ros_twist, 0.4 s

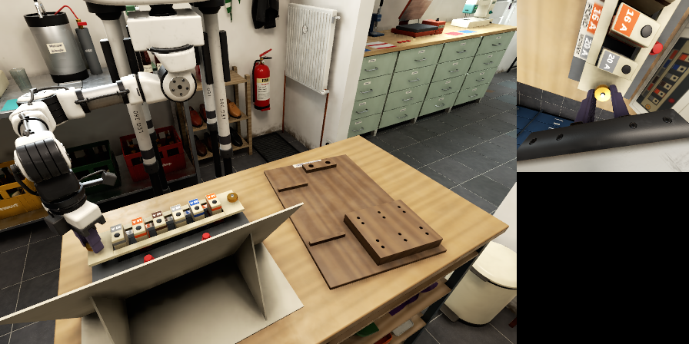R 640 -265 92, 0 0 -100, 73 68 0, 26. Base. Camera 1137 -42 579, -76 26 -60, 33 94 -1

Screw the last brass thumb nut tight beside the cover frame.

twist: {linear: {x: -0.001, y: -0.002, z: -0.001}, angular: {x: 0.00, y: 0.00, z: -2.08}}
gripper: {position: 0.000}
cmd_vel: {linear: {x: 0.000, y: 0.000}, angular: {z: 0.000}}
